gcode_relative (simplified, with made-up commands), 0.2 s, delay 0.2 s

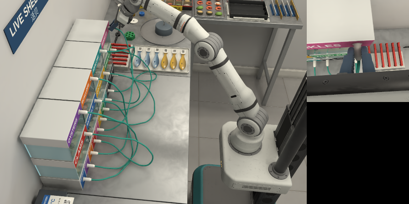R 745 -312 328, 61 -9 -78, 0 -99 11, 13. Base. Camera 423 950 1181, 6 -68 -73, -99 -10 1

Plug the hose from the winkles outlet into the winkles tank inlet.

G91 G1 X-0.7 Y-0.1 Z0.9 A0.0 B0.0 C0.0 S23.9
